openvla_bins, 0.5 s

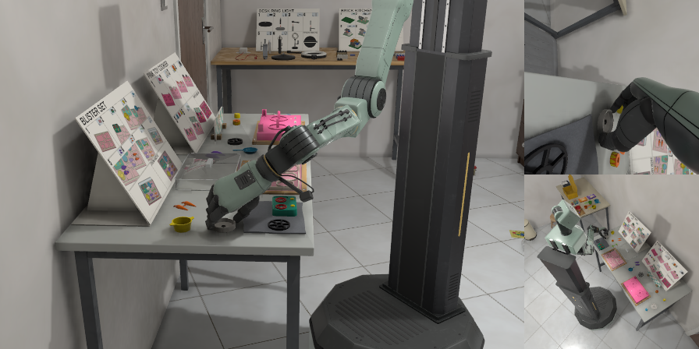R -88 109 1384, -33 58 75, -83 20 -52, 32, tips 20 20 149, 20 91 150, 8 52 88, -13 49 79. Base. Camera 601, -1 -94 -35

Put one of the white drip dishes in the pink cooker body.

129 89 142 128 125 127 36 127 131 128 128 124 128 128 128 124 128 128 125 128 128 128
